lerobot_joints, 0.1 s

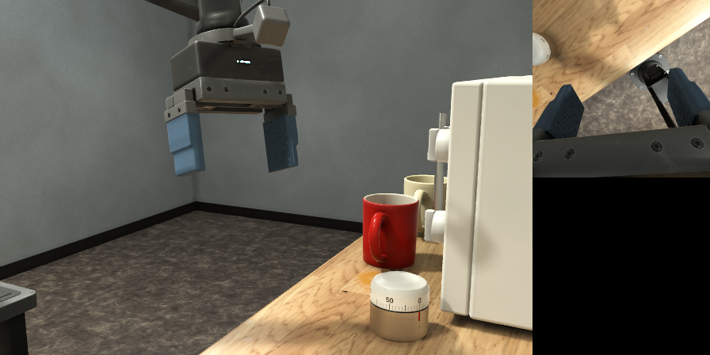R joints -23 8 104 -17 61 -125, 415 75 199, 23 -18 -96, -42 -91 7, 94. Camera 702 -383 282, -48 86 -18, 87 49 -1
{"j1.pos": -23.1, "j2.pos": 8.0, "j3.pos": 103.7, "j4.pos": -17.0, "j5.pos": 60.9, "j6.pos": -125.5, "grip.pos": 100}

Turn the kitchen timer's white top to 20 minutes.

{"j1.pos": -20.0, "j2.pos": 17.8, "j3.pos": 91.8, "j4.pos": -8.0, "j5.pos": 65.7, "j6.pos": -123.2, "grip.pos": 100}
